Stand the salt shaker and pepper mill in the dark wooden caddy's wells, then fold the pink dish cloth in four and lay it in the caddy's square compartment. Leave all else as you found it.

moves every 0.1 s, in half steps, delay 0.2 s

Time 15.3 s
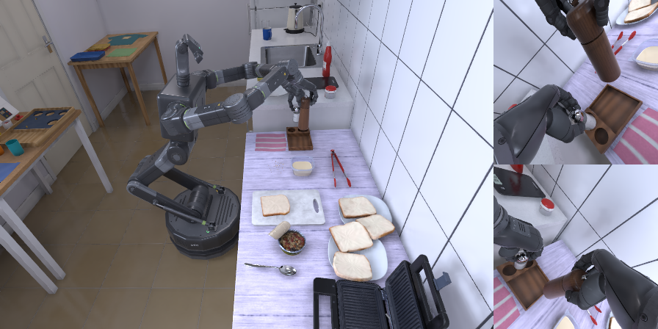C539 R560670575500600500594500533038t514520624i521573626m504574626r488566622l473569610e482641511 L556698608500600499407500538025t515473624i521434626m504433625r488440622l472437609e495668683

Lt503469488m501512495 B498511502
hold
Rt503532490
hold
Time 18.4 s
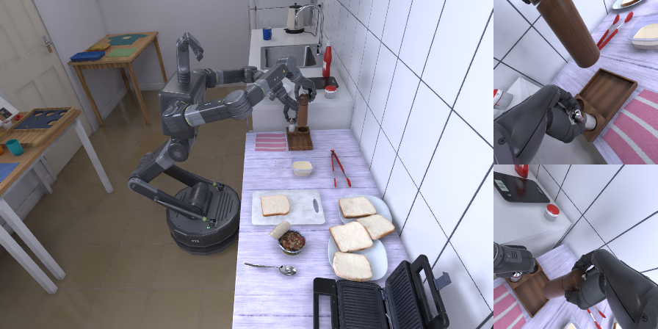C539 R560671579500600500594500533038t516520624i521573626m504574626r488566622l473569610e482641517 L551717608500600500407500537025t515473624i521434626m504433625r488440622l472437609e494678688

L499508498
L499508498
L497508499e502498499
L497508499
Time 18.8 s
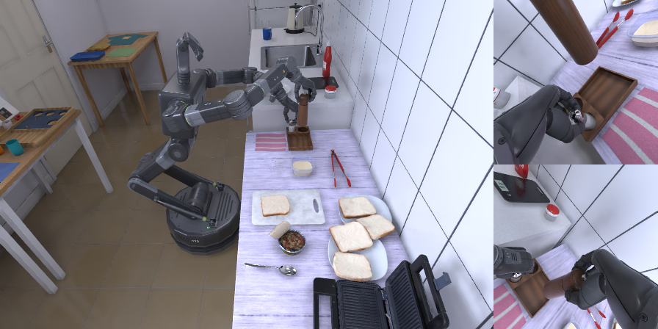C539 R560671579500600500594500533038t516520624i521573626m504574626r488566622l473569610e482641517 L551720608500600500407500537025t515473624i521434626m504433625r488440622l472437609e493680688

L497506499
L497506499
L497496499
hold
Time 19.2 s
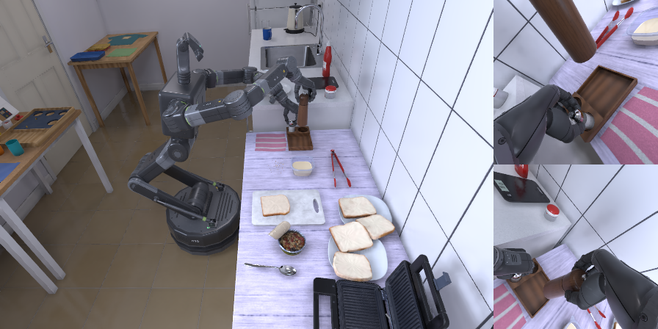C539 R560670579500600500594500533038t516520624i521573626m504574626r488566622l473569610e482641517 L551721608500600499407500537025t515473624i521434626m504433625r488440622l472437609e493679688

hold
hold
hold
hold
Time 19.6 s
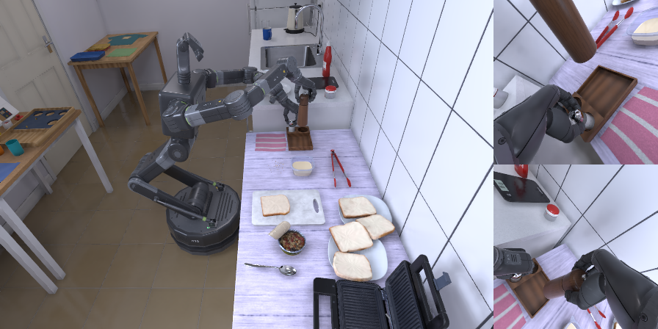C539 R560671579500600500594500533038t516520624i521573626m504574626r488566622l473569610e482641517 L551721608500600500407500537025t515473624i521434626m504433625r488440622l472437609e494679688

L499498498t501484496i500511497m500506498
Lt499500500i500501500m500501500
Lt500501500i500499500m500499500r500499500l500499500
Lt500501500i499498500m500498500r500498500l500498500
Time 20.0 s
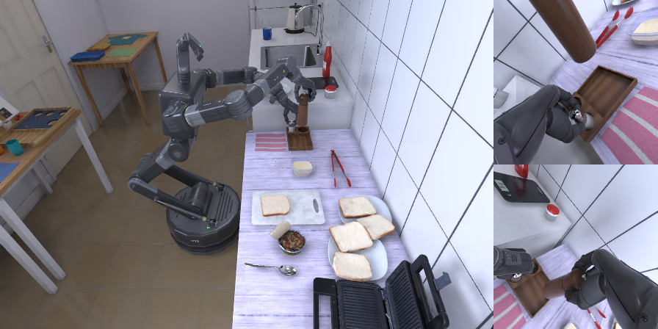C539 R560670579500600500594500533038t516520624i521573626m504574626r488566622l473569610e482641517 L551721607500600500407500537027t515475624i521434626m504432625r488440622l472437609e494679688

Lt501501500i500498500m500498500r500497500l500497500
Lt501502500i500497500m500497500r500496500l500496500
Rm500486495 Lt501504500i500496500m500496500r500491500l500491500
Lt500502500m500498500r500491500l500491500
hold
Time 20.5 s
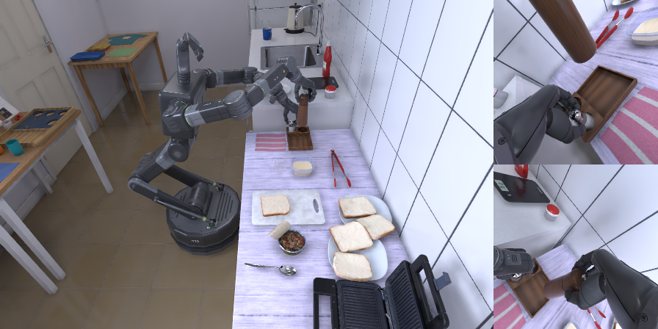C539 R560671579500600500594500533038t516520624i521573626m504574626r488566622l473569610e482641517 L551721607500600500407500537033t515477624i521430626m504429626r488436622l472434609e494679688

Lt500499500m500501500
Li500501500
Ll501500500
L498492501
L498486501
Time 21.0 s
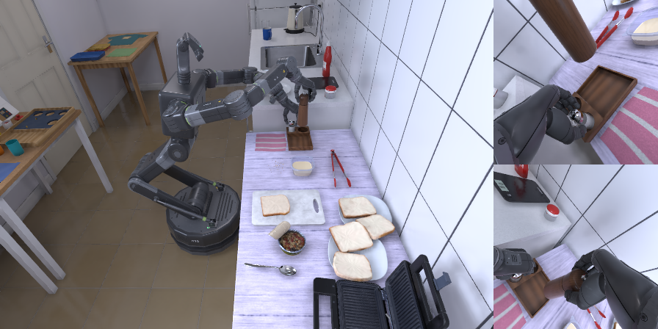C539 R560671579500600500594500533038t516520624i521573625m503573625r488566622l473569610e482641517 L551721607500600500407500537035t515478624i521428626m504428625r488428622l472426609e494679688

L497472499
L497456499
R498500504 L490444495
R500508514 L476442491500504500500
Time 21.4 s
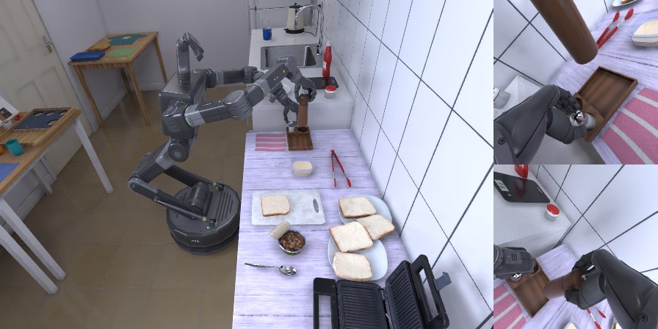C539 R560671579500600500594500533038t516520624i521573625m503573625r488566622l473569610e482641517 L551716608500600500407500537035t515478624i521429626m504428625r488428622l473426609e494677688

R505520535500498500500 L452452483500508500500
R511532556500496500500 L427468477500510500500
R516544575499494498500t501532490 L406482469502512499500e499488503
R518552586499494498500 L394490465502514499500
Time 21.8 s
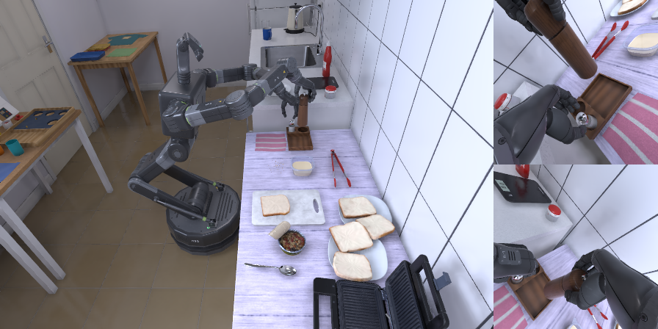C539 R561674584499600500594500534038t516520624i521573625m503573625r488566622l473569610e485643522 L544707605500600500408500540035t515478624i521429626m504428625r488428622l473426609e494674689

R517552584501494497500 L392492463500516500500
R514554572502494499500 L398496464501514502500
R510548550 L418496471501510502500
R506540529 L441496477501508502500
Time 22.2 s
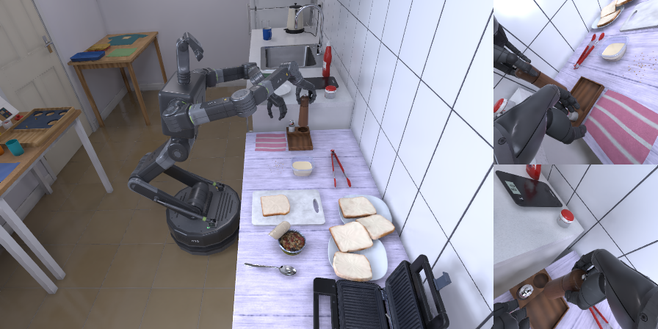C539 R565685601500600500592500538038t515520624i521573625m503573625r488566622l473569610e488649537 L522705599501600500413501549035t515478624i521429626m504428625r488428622l473426609e495673688

R501530513499500498500e503514517 L466496486
R499520503e502506503 L484498493e502494499
R497510499 L493498497500502500500
R496500498 L499496498
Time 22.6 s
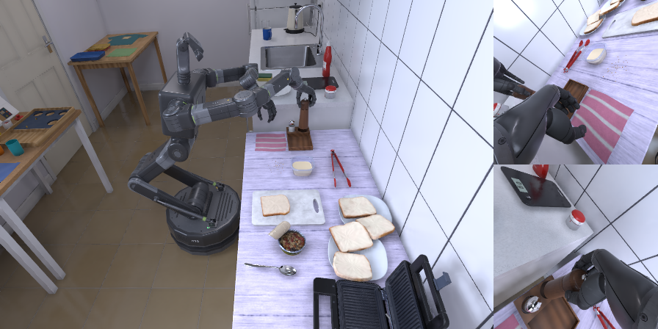C539 R567694607500600500592500539038t515520624i521573625m503573625r488566622l473569610e489653541 L512705595500600500415500553035t515478624i521429626m504428625r488428622l473426609e496672685

hold
hold
hold
R497496499
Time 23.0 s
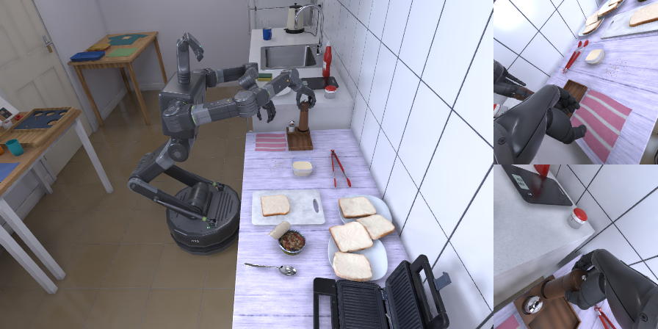C539 R567695607500600500592500540038t515520624i521573625m503573625r488566622l473569610e489653541 L512705595501600500416500554035t515478624i521429626m504428625r488428622l473426609e496672686

R496498505 L497498499
R494502509
R494504506
R496506500
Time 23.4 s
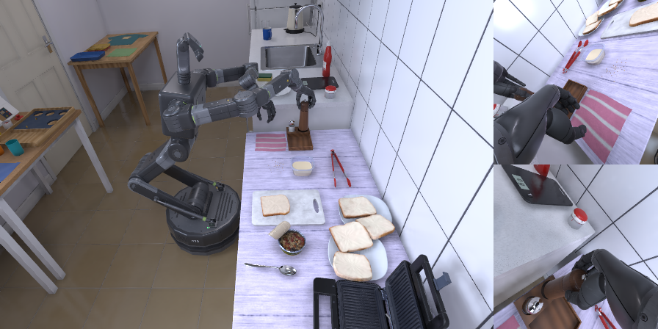C539 R567696608500600500592500539038t515520624i521573625m503573625r488566622l473569610e489653542 L512705595500600500416500554035t515478624i521429626m504428625r488428622l473426609e496672686

R496508498
R498508497
R499508498
R497508499
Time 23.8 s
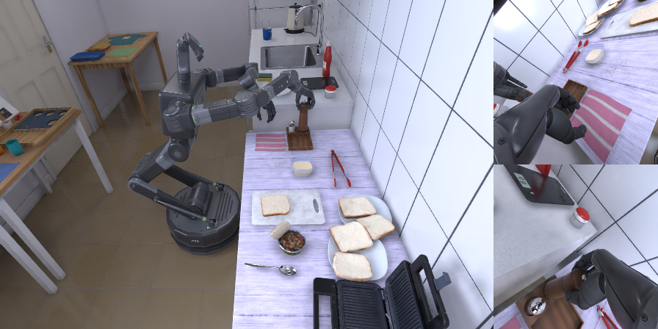C539 R566698609500600500592500540038t515520624i521573625m503573625r488566622l473569610e489654542 L512705595500600500416500554035t515478624i521429626m504428625r488428622l473426609e496672686

R496508498
R496508498
R496508498
R497508499
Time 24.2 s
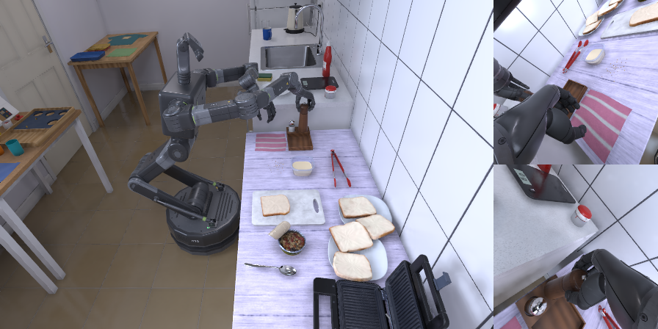C539 R566701609500600500592500539038t515520624i521573625m503573625r488566622l473569610e490656541 L512705595500600500416500554035t515478624i521429626m504428625r488428622l473426609e496672686

R499508498
R497508499
R496506498
R496506498
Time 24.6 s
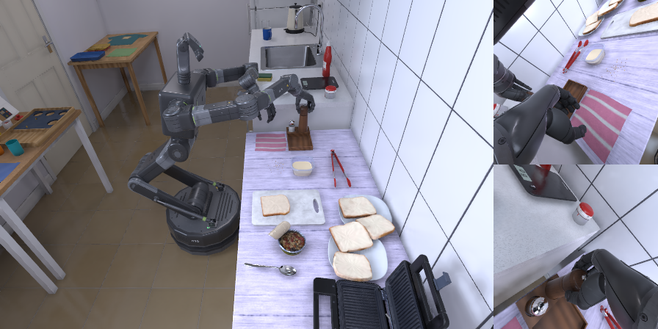C539 R567703609500600500592500539038t515520624i521573625m503573625r488566622l473569610e490657541 L512705595500600500416500554035t515478624i521429626m504428625r488428622l473426609e496672686

R498508497
hold
R497496499
hold
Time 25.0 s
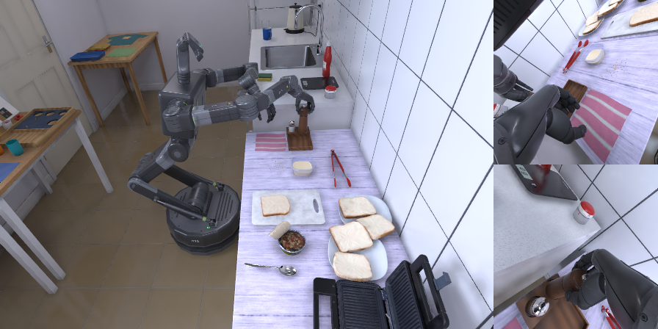C539 R566704609501600500592500539038t515520624i521573625m503573625r488566622l473569610e490658541 L512705595501600500416500554035t515478624i521429626m504428625r488428622l473426609e496672686

hold
R496496498
hold
hold
